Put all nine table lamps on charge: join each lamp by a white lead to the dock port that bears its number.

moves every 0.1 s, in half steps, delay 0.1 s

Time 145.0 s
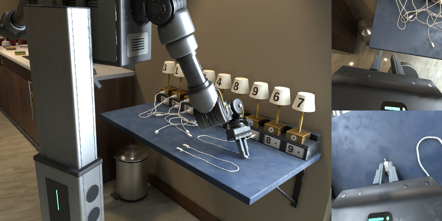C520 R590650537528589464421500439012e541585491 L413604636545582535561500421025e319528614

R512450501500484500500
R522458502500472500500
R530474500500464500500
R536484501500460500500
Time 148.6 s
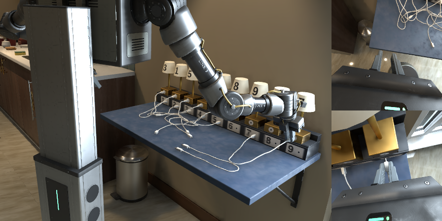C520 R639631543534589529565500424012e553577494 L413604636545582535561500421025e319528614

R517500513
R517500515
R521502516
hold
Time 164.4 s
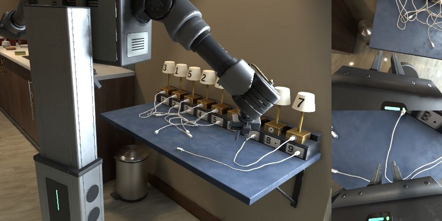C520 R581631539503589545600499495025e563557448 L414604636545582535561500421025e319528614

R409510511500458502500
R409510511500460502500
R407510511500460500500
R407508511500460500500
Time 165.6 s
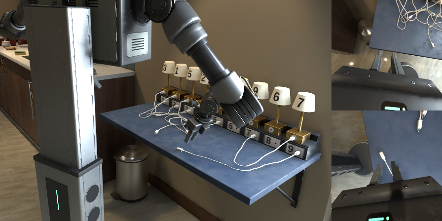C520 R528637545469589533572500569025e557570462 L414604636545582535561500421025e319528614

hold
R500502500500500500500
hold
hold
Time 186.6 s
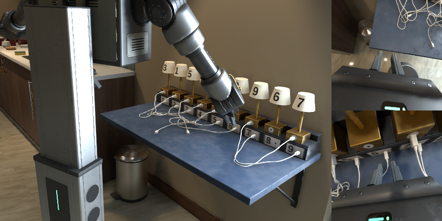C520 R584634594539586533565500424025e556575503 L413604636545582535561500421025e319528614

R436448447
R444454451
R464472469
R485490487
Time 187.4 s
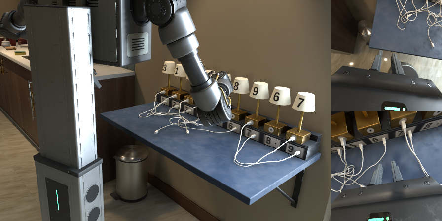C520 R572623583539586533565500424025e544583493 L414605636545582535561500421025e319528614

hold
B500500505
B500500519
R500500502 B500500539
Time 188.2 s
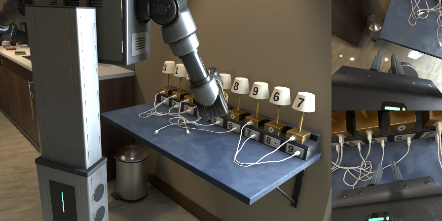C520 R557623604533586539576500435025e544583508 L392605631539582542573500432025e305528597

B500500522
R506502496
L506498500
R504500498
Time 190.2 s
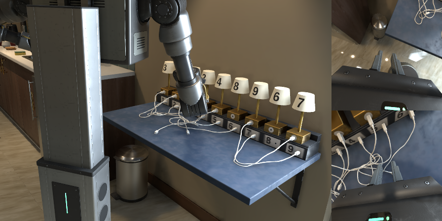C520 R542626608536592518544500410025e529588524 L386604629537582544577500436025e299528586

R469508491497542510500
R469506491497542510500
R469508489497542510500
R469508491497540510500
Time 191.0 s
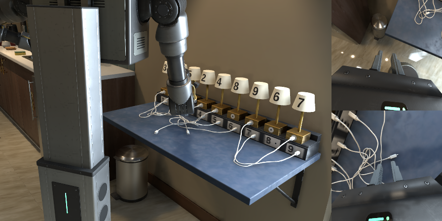C520 R529629604526597496486500401025e517589530 L386604629537582544577500436025e299528586

R469508491503542510500
R471508492503540510500
R469508491503540510500e470504500
R467508491503540508500e470504498
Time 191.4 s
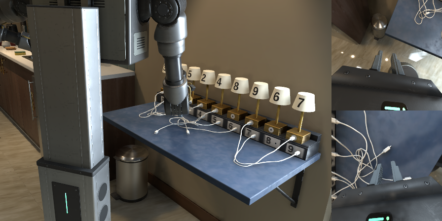C520 R522631603517598492459500409025e512590531 L386604629537582544577500436025e299528586

R469508491504540506500
R469508491504542504500
R469508491502544504500
R468508493502542502500
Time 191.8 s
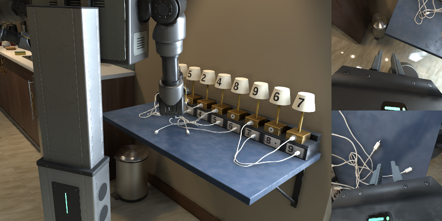C520 R516632601511599490435500424025e508591530 L386604629537582544577500436025e299528586

R466506493500542500500
R466506493500542498500
R466506493500542500500
R466506493500542500500
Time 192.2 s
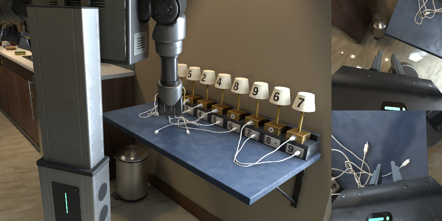C520 R509634600508599488416500446025e507591530 L386604629537582544577500436025e299528586

R466506493498542500500
R468506495498542500500
R468506495500542500500e502500502
R468506493500540500500e508500503
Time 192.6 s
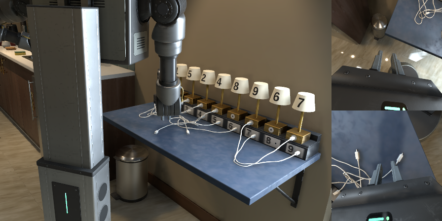C520 R504635599505599485405500469025e505591530 L386604629537582544577500436025e299528586

R468506493500542500500e510498503
R468506493500540500500e504498506
R468508493500540500500e502498504
R475516492498532500500e498500504
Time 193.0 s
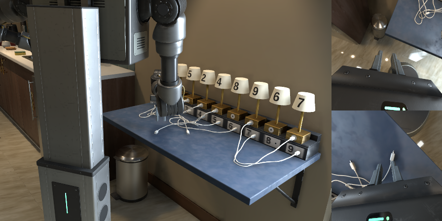C520 R497636597500599485400500501025e507590530 L386604629537582544577500436025e299528586

R480520494500526500500e496500502
R488516495500514500500e498500502
hold
hold
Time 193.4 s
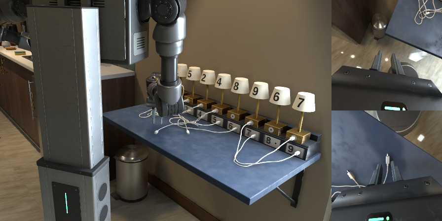C520 R494639597498599485401500513025e506590531 L386604629537582544577500436025e299528586

hold
hold
hold
R502500500
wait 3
R500520500486506503500
R500538502469512506500
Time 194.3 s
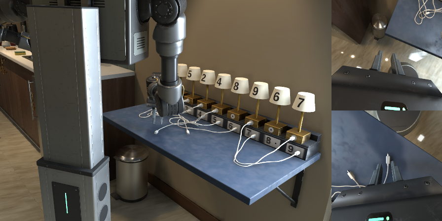C520 R494639596498599484401500513025e505590532 L386604629537582544577500436025e299528586

R498548498461514507500e468474572
R496544494465510505500e474472568
R497534490478504502500e483480543
R499522492e488490519
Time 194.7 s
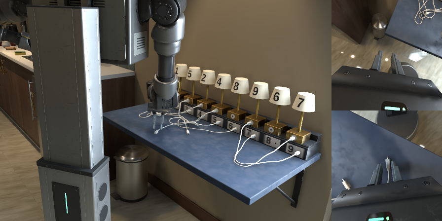C520 R494647596492593464402500520025e501586542 L386605629537582544577500436025e299528586

R500510494
R500502498502500500500
hold
R500500500500500500475
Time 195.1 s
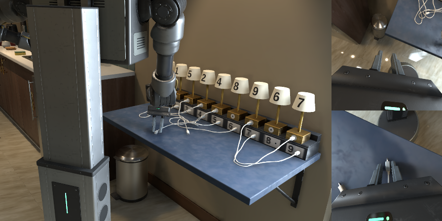C520 R493650595492591460402500520025e499585544 L386604629537582544577500436025e299528586

hold
hold
hold
R502498500502500500500
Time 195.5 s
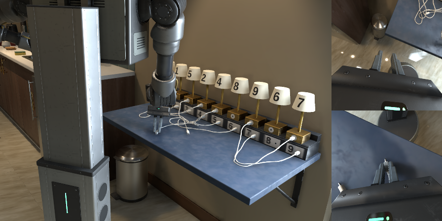C520 R493650595492591460402500520012e499585544 L386604629537582544577500436025e299528586

R502488500510496499500
R502476500518492497500
R504466494526484496500
R513464487528478496500
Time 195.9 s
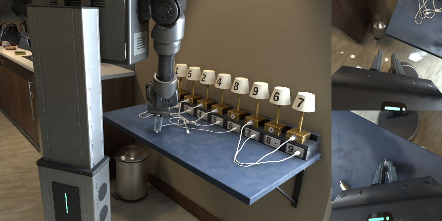C520 R494648595494594466402500518012e501587541 L386605629537582544577500436025e299528586

R524470476522470498500
R534480471514464501500
R541488465508460501500
R543492463504460500500
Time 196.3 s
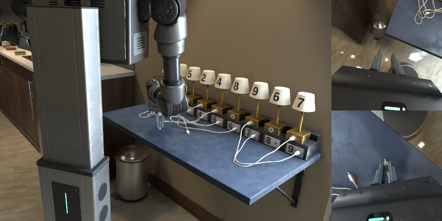C520 R499642590501598481400500495012e513591527 L386604629537582544577500436025e299528586

R545492461504458500500
R545492463504460502500
R547492460504458502500
R547492460502460500500
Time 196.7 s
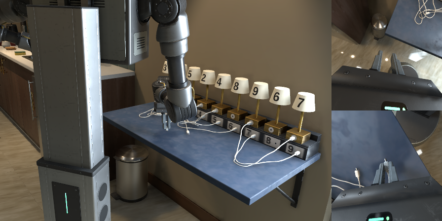C520 R507640583505599485405500468012e519592517 L386604629537582544577500436025e299528586

R556492458500458498500
R564492455496460498500
R574490450494462496500
R583490446491464493500
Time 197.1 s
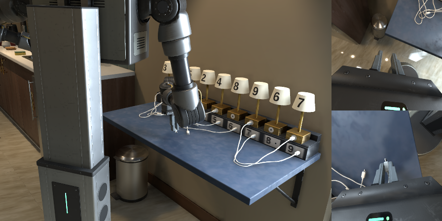C520 R519638575510599486418500443012e527591507 L386604629537582544577500436025e299528586

R589490443489464491500
R589490443489466491500
R587488445491466489500
R587490445491466489500
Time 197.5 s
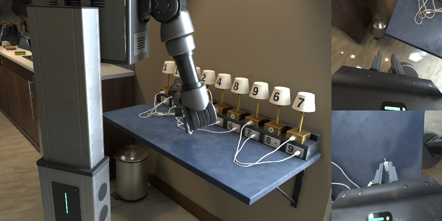C520 R534637565518597484432500427012e534589499 L386604629537582544577500436025e299528586

R587490443493466487500
R583490440493468487500
R581488436493468487500
R576486434495470490500
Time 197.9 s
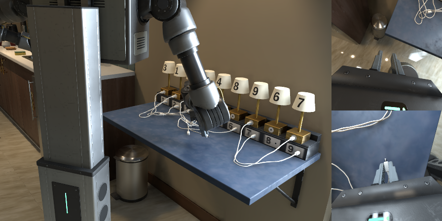C520 R553634552530594484453500412012e544582483 L386604629537582544577500436025e299528586

R567488437497474492500
R557488444497478492500
R535494467
R513496485
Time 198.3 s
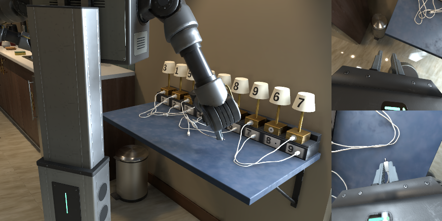C520 R565632540538592488469500405012e547577471 L386604629537582544577500436025e299528586

R502500498500500498500
hold
hold
hold
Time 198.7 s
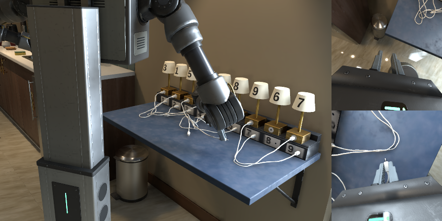C520 R566632540539591488470500405012e547576471 L386604629537582544577500436025e299528586

hold
R509506483500496500500
R519512467500492500500
R526516452500490500500
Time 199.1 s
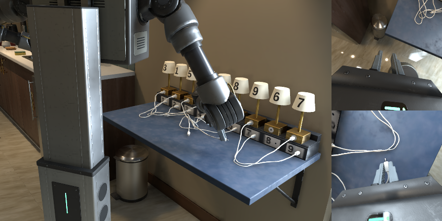C520 R566632539539591488470500404012e547576470 L386604629537582544577500436025e299528586

R528516448500490500500
R528516450500490500500
R524514456500490498500
R516508473
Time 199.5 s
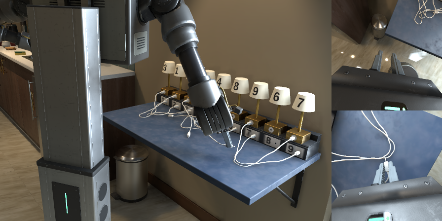C520 R571635529539592491477500403012e536578461 L386604629537582544577500436025e299528586

hold
R504500498498498500500
hold
hold
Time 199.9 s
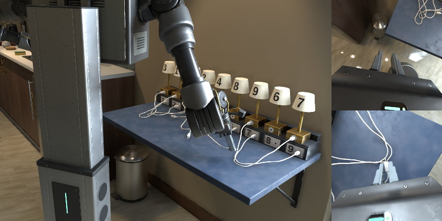C520 R573636526540591492480500402012e531578458 L386604629537582544577500436025e299528586

hold
hold
hold
hold
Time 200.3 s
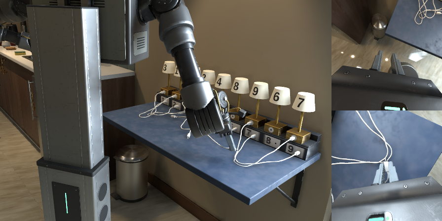C520 R573636526540591492480500402012e531578458 L386604629537582544577500436025e299528586

R513494483500496500500
R525488468500490500500
R532484452500488500500
R536480449500486498500
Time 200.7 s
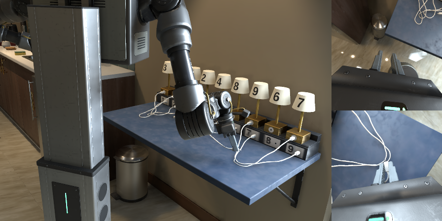C520 R576635522539592494484500401012e523580458 L386604629537582544577500436025e299528586

R540480447500484498500
R542482447500484498500
R542482447498486498500
R543482443498486498500
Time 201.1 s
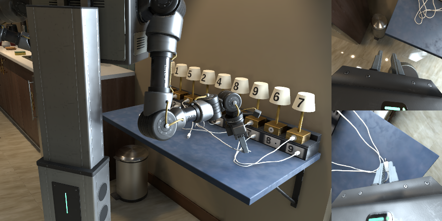C520 R583631512540592499495501400012e496590475 L386604629537582544577500436025e299528586

R541482445498486498500
R532488452498488498500
R523492468
R507498485498498500500
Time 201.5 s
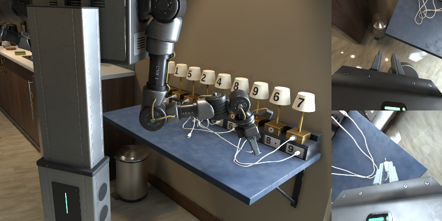C520 R590628503541591502504500400012e491594507 L386605629537582544577500436025e299528586

hold
hold
hold
R502500500
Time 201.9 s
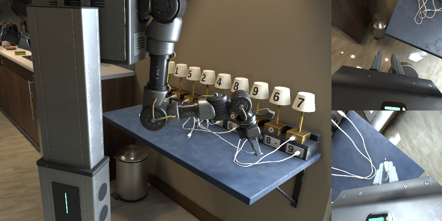C520 R590628502541591501504500400012e492594508 L386604629537582544577500436025e299528586

hold
hold
hold
hold
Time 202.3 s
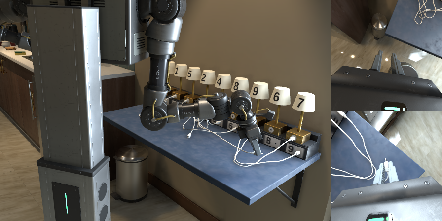C520 R591628502541591501504500400012e493594508 L386604629537582544577500436025e299528586

hold
hold
hold
hold
hold
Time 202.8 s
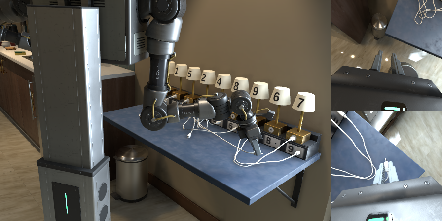C520 R591628502541591501504500400012e493594508 L386604629537582544577500436025e299528586

hold
R507494487500496500500
R516490471500492500500
R523488462500490500500
R525488458498490500500
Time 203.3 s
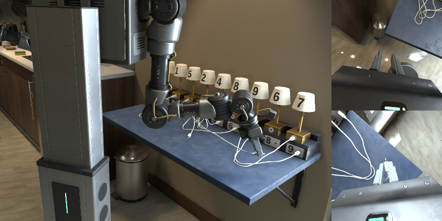C520 R592627499541591504507501400012e498593519 L386604629537582544577500436025e299528586

R526486454498488500500
R524486454498488500500
R522486456500490500500
R519488461498492500500
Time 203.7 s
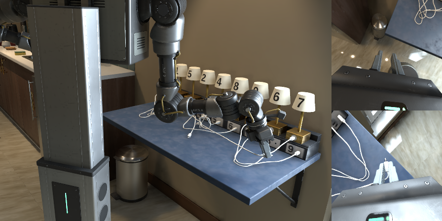C520 R597625491541591506514500401012e508592525 L386604629537582544577500436025e299528586

R514492477500494500500
hold
hold
hold
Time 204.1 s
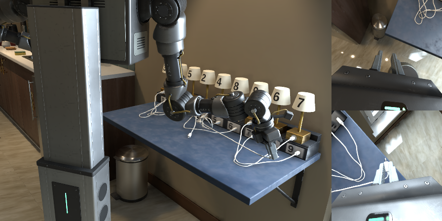C520 R599623486540591508518500402012e516591526 L386604629537582544577500436025e299528586

hold
hold
hold
hold
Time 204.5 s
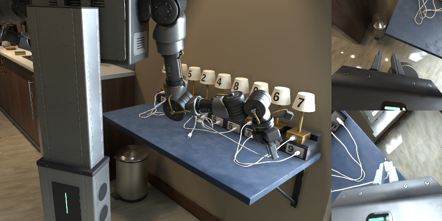C520 R599623486540591508518500402012e516591526 L386604629537582544577500436025e299528586

hold
hold
hold
hold
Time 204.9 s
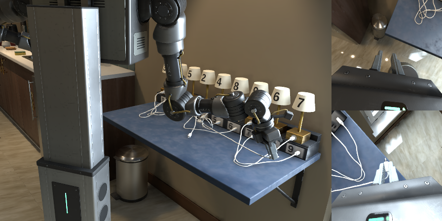C520 R599623486540591508518500402012e516591526 L386604629537582544577500436025e299528586

hold
hold
hold
hold
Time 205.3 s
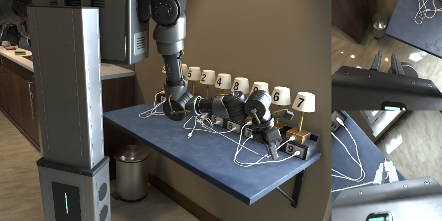C520 R599623486540591508518500402012e515591526 L386604629537582544577500436025e299528586

hold
hold
hold
hold
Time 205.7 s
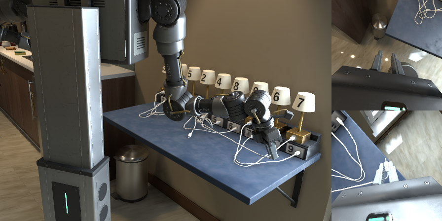C520 R599623486540591508518500402012e515591526 L386604629537582544577500436025e299528586

hold
hold
hold
hold
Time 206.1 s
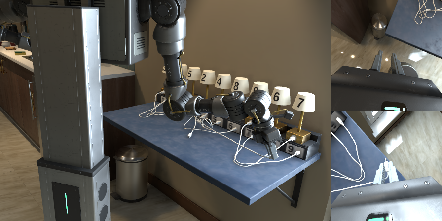C520 R599623486540591508518500402012e515591526 L386604629537582544577500436025e299528586

hold
hold
hold
hold
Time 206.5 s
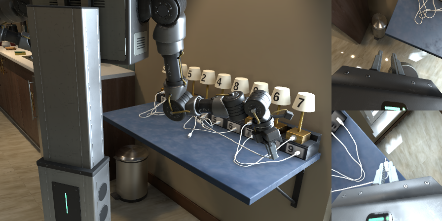C520 R599623486540591508518500402012e515591526 L386604629537582544577500436025e299528586

hold
hold
hold
hold
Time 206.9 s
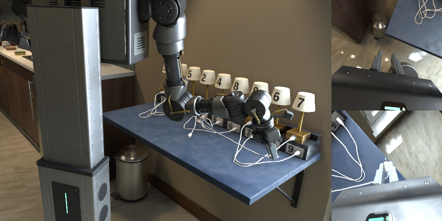C520 R599623486540591508518500402012e515591526 L386604629537582544577500436025e299528586

hold
hold
hold
hold
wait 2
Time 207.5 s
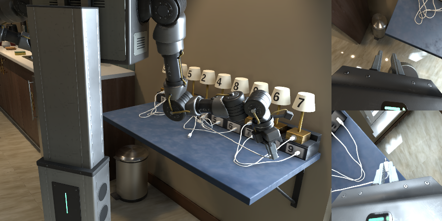C520 R599623486540591508518500402012e515591526 L386604629537582544577500436025e299528586

hold
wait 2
R505498490
R507496483498498500500
R512494475498496500500
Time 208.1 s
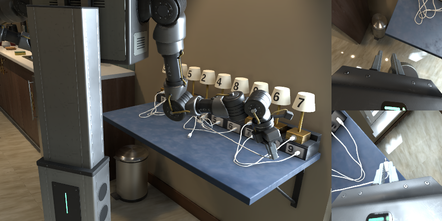C520 R599623486540591508518500402012e516591526 L386604629537582544577500436025e299528586

R512494473500496500500
R512494473500496500500
R510494477
R507496483
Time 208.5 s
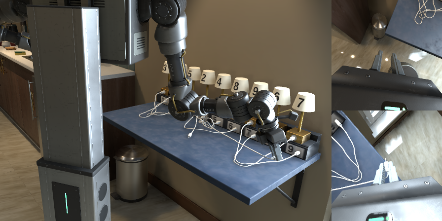C520 R602622481540591509521500402012e522590524 L386604629537582544577500436025e299528586

R503498492500498500500
hold
hold
hold
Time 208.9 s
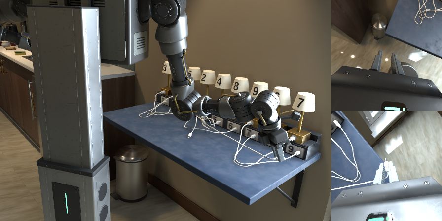C520 R602622480540591509521500402012e523590524 L386604629537582544577500436025e299528586

hold
hold
hold
hold
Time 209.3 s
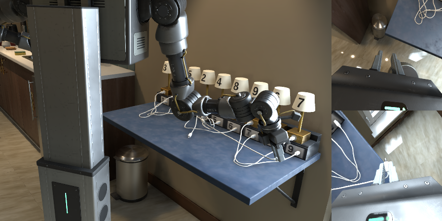C520 R602622480540591509521500402012e523590524 L386604629537582544577500436025e299528586

hold
hold
hold
hold
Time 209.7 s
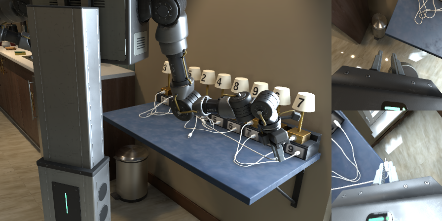C520 R602622480540591509521500402012e523590524 L386604629537582544577500436025e299528586

hold
hold
hold
hold
